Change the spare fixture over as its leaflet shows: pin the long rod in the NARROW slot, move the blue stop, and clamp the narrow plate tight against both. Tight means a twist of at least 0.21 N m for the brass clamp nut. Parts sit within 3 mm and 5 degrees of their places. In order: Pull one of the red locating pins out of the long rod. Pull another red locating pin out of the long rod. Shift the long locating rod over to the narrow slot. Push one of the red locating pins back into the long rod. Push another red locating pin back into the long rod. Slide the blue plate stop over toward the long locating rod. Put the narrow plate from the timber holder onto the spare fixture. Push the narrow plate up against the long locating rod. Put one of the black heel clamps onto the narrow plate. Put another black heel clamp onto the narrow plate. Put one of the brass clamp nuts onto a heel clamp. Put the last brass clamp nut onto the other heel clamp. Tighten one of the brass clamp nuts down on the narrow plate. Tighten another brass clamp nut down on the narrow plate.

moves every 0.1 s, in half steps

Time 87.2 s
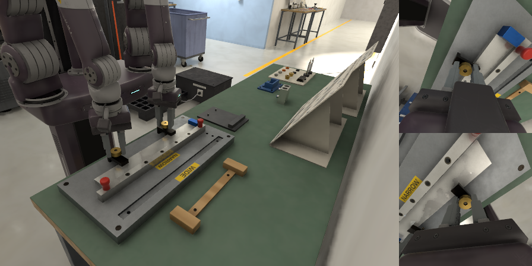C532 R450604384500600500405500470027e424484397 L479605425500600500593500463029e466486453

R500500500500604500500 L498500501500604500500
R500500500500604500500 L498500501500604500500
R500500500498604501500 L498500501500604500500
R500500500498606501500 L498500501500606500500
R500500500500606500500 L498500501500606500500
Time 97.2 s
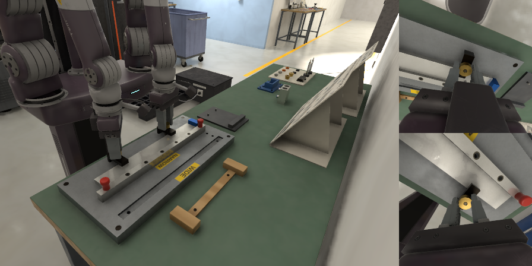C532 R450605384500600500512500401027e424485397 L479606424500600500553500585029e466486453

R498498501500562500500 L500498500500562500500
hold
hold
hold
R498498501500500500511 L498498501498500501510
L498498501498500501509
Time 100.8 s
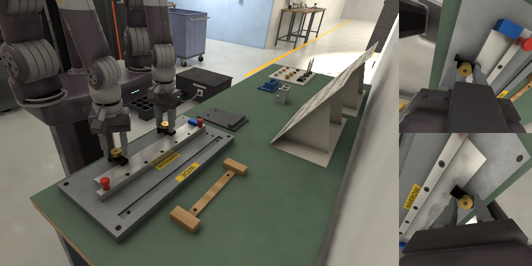C532 R450605384500600500406500466038e424485397 L479606425500600500594500467038e466486454

R498498501500418500500 L500498500500418500500
R499500502500460500500 L500498500500460500500
hold
hold
R498498501500502500462 L499498502499502498462
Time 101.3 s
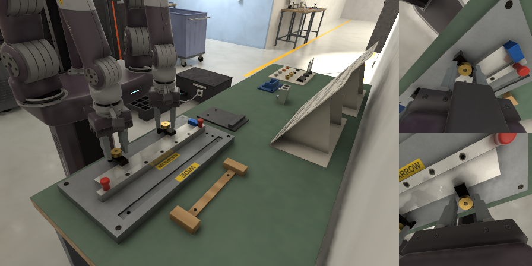C532 R450605384500600500425499434038e425485397 L479606424500600500600500504038e466487454

hold
hold
hold
R498498501499524498500 L498500501500524500500
R499498502499564498500 L498500501500566500500
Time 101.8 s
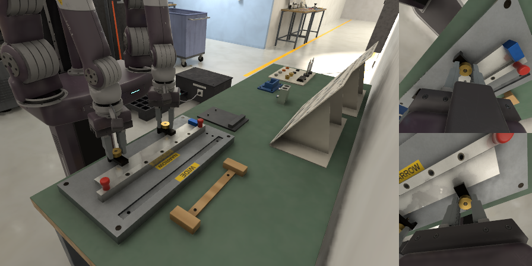C532 R450605384500600500421500439027e424485397 L479606425500600500600500497029e466486454

R499498502500594500500 L498500501500594500500
R499498502500604500500 L498500501500604500500
R499498502500606500500 L498500501501606502500
R499498502500606500500 L498500501501606502500
R499498502500606500500 L498500501501604502500
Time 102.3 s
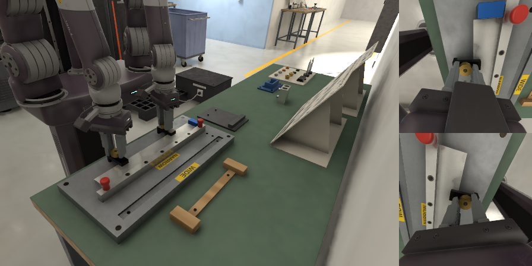C532 R450605384500600500404500528027e424485397 L479606424500600500557500418028e466486454

R501498502500604500500 L498500501500604500500
R501498502500604500500 L498500501500604500500
R501498502500604500500 L498500501501604502500
R501498502500604500500 L500500500501604502500
R500498500500604500500 L500500500500604500500
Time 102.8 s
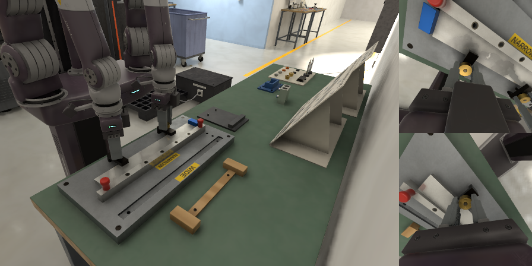C532 R450605384500600500469500595027e424485397 L479606425500600500464500407028e466487453

R500498500500606500500 L500500500500606500500
R500498500498606501500 L499500502500606500500
R500498500498606501500 L499500502500604500500
R500498500500606500500 L499500502500606500500
R500498500500604500500 L499500502501606502500
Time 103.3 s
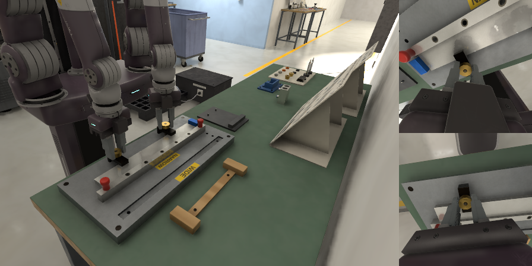C532 R450605384500600500562500578027e424485397 L479606424500600500402500478027e466486454

R500498500498604501500 L499500502501606502500
R500498500498604501500 L499500502500604500500
R500498500498606501500 L499500502500606500500
R500498500498606501500 L499500502500604500500
R500498500498606501500 L501500502500604500500
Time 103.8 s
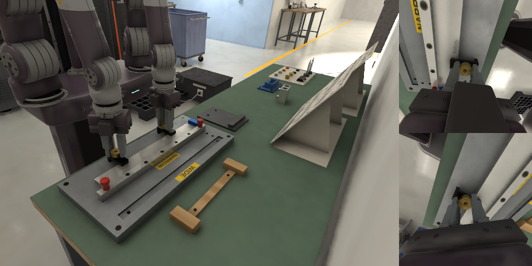C532 R450605384500600500600500502027e424485397 L479606424500600500422500562027e466486453

R500498500498604501500 L501500502500604500500
R498498501498606501500 L501500502500606500500
R498498501498606501500 L501500502500606500500
R498498501500604500500 L501500502500604500500
R498498501498604501500 L501500502500604500500
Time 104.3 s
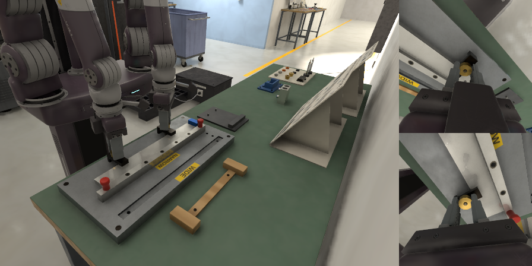C532 R450605384500600500549500413027e424485397 L479606425500600500517500599027e466487454

R498498501498606501500 L500500500500606500500
R498498501498582501500 L500500500500582500500
R498498501500538500500 L500500500500540500500
R498498501500510500500
hold
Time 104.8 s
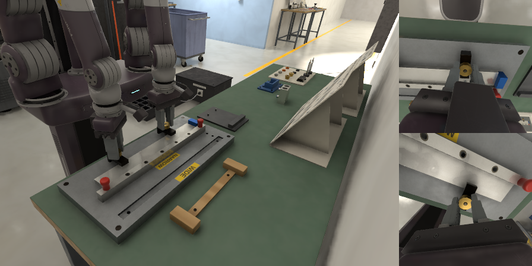C532 R450605384500600500493500400027e424485397 L479606425500600500568500573027e466487453

hold
R498498501500500500511 L500500500500500500511
hold
hold
L499498502
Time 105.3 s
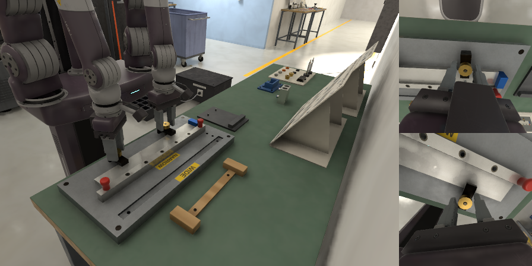C532 R450605384500600500493500400038e424485397 L479606424500600500568500573038e466487453

R501498502498476501500 L499498502500476500500
R499498502500434500500 L499498502500434500500
R499498502500404500500 L498498501500404500500
R498500501500394500500 L498498501500394500500
R500500500500396500500 L500498500500396500500
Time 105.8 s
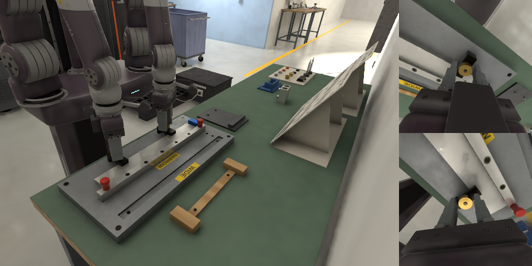C532 R450605384500600500552500415038e424485397 L479606424500600500513500599038e466487453

R498498501502396499500 L501500502500396500500
R499498502502396499500 L499500502500396500500
R499498502500396500500 L499498502502396499500
R499498502500394500500 L498498501502394499500
R498498501500394500500 L498498501500394500500
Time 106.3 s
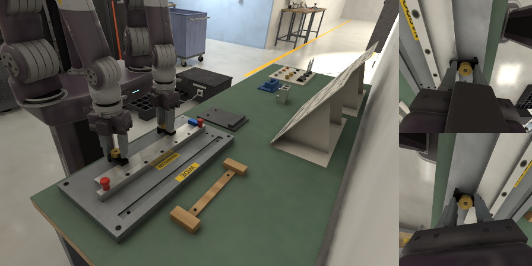C532 R450605384500600500600500495038e424485397 L479606424500600500425500567038e466487453

R500500500500394500500 L498498501499394498500
R501500502500396500500 L499498502500396500500
R499498502500394500500 L499500502500396500500
R498498501500394500500 L499500502500394500500
R498498501500396500500 L498498501500394500500
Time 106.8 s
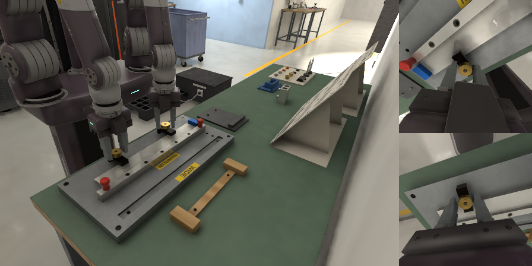C532 R450605384500600500559500581038e424485397 L479606425500600500403500474038e466487453

R498498501500396500500 L500498500500396500500
R499498502500396500500 L500498500500396500500
R499500502501396502500 L499500502500394500500
R499500502501396502500 L499500502500396500500
R500498500500394500500 L498498501500396500500
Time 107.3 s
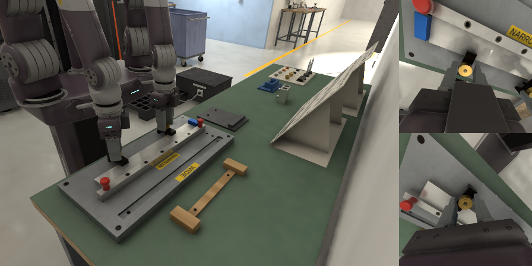C532 R450605384499600500466500594038e425485397 L479606425500600500467500405038e466487453

R500498500499394498500 L498498501499396498500
R498498501500396500500 L498498501499396498500
R497498503500396500500 L499498502500396500500
R499498502500396500500 L501498502500394500500
R499500502500396500500 L500500500500394500500
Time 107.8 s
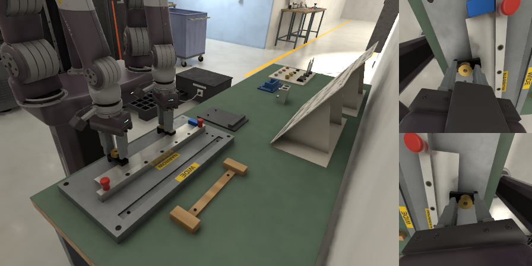C532 R450605384500600500403500524038e424485397 L479606425500600500560500420038e466487453

R500500500500394500500 L498500501500394500500
R498498501500394500500 L499498502499394498500
R498498501500394500500 L499498502499396498500
R499498502500418500500 L498498501500420500500
R499498502500460500500 L498498501500460500500
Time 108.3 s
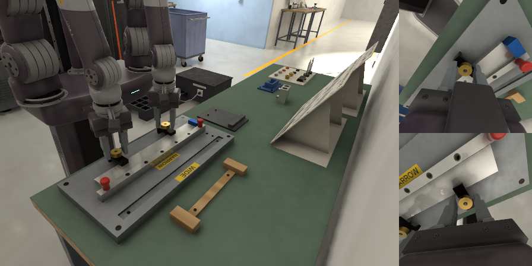C532 R450605384499600500422499437038e425485397 L479606424500600500600500499038e466487453

hold
hold
R500500500500500500462 L499500502500500500462
hold
hold
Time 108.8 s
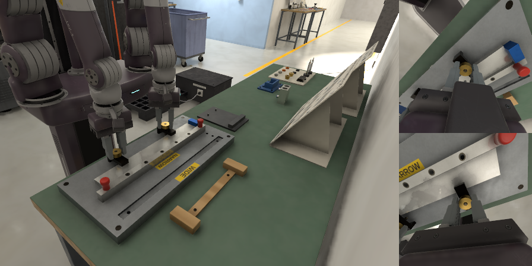C532 R450605384499600500425499434027e425485397 L479606424500600500600500504027e466487453

R499498502
R499498502499524498500 L499498502500524500500
R499498502499566498500 L499498502500568500500
R499498502500596500500 L499498502500600500500
R499498502500606500500 L499498502500608500500
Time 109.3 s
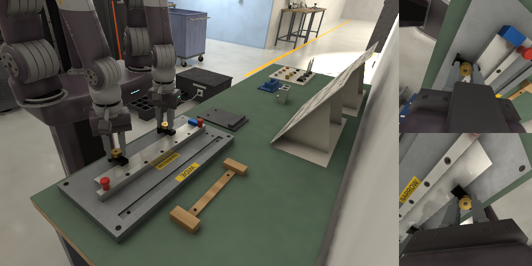C532 R450605384500600500405500470027e425485397 L479606424500600500592500462027e466487454

R499498502500606500500 L499498502500608500500
R499498502500606500500 L499498502500608500500
R499498502500606500500 L498498501500608500500
R501498502500606500500 L498498501501610502500
R501498502500608500500 L500498500501610502500
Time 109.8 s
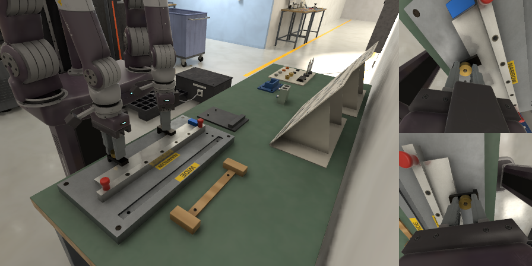C532 R450605384500600500422500563027e424485397 L479606424500600500517500401027e466487453

R501498502498608501500 L501498502500608500500
R501498502498606501500 L501498502500608500500
R501498502500606500500 L500498500500610500500
R501498502499606498500 L498498501500608500500
R501498502499606498500 L498498501500608500500
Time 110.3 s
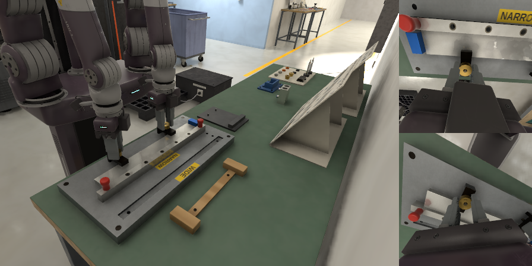C532 R450605384499600500501500600027e425485397 L479606425500600500432500426027e466487453

R500498500500608500500 L498498501500610500500
R500498500500606500500 L498498501500608500500
R500498500498608501500 L498498501500610500500
R500498500498606501500 L498498501501610502500
R500498500498606499500 L498498501501610502500
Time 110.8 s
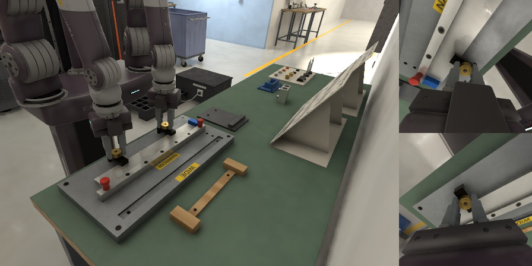C532 R450606384499600500589500545027e425485397 L479606425500600500404500529027e466487453

R500498500498606499500 L498498501500610500500
R500498500500608500500 L498500501500610500500
R500498500500606500500 L498500501500608500500
R500498500498604501500 L499500502500606500500
R498498501498600501500 L501498502500602500500
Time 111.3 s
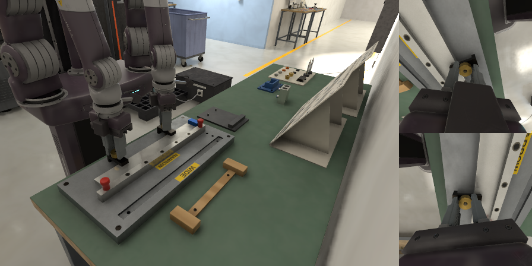C532 R450606384500600500592500460028e425485397 L479606424500600500463500593030e466487453

R498498501499576498500 L501498502500578500500
R501498502500538500500 L501498502500538500500
hold
hold
hold
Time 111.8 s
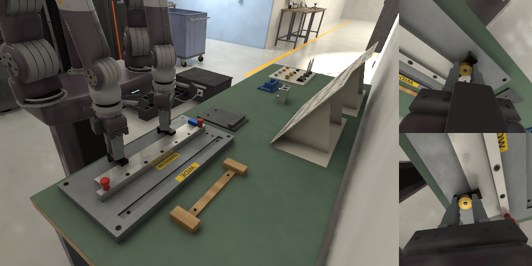C532 R450605384500600500566500424029e424485397 L479606424500600500507500600028e466487453

R501498502500500500516 L498498501500500500517
hold
R498500501
hold
R499486502500500500507 L499486502500498500507
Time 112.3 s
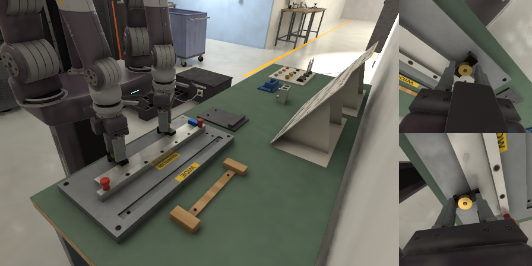C532 R450606384500600500565500424045e425485397 L479606424500600500507500600045e466487453

R499460502 L499462502
R499434502499500498511 L499434502500500500511
R499416502 L499414502
R499412502500500500507 L499412502500500500507
R498424501 L499424502
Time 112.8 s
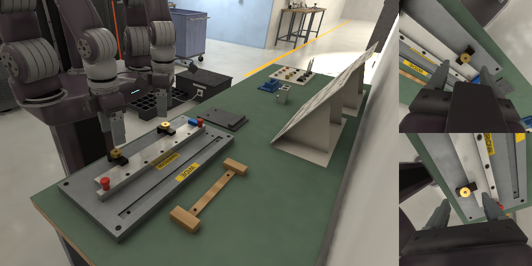C532 R450588384501600500565499424070e411477404 L479589425500600499507501600070e460478466

R500450500 L500450500
R500478500 L500476500
L500494500
hold
hold
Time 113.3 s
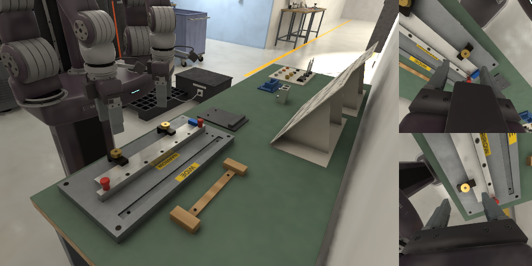C532 R450582384500600500565500424070e407475406 L479582425500600500507500600070e458476470

hold
hold
hold
hold
hold
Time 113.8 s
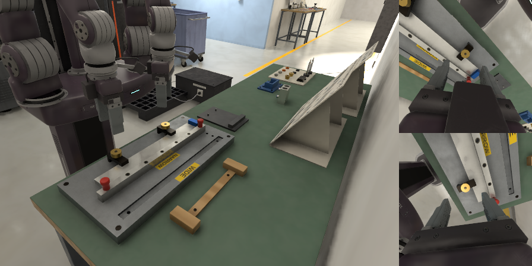C532 R450582384500600500565500424070e407475406 L479583425500600500507500600070e458476470

hold
hold
hold
hold
hold
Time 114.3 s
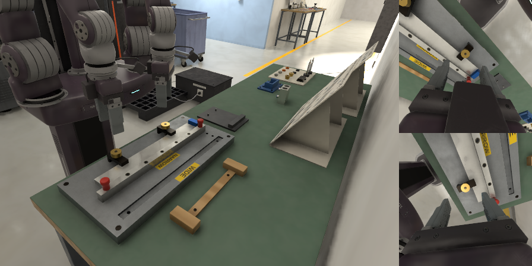C532 R450582384500600500565500424070e407475406 L479583425500600500507500600070e458476470

done
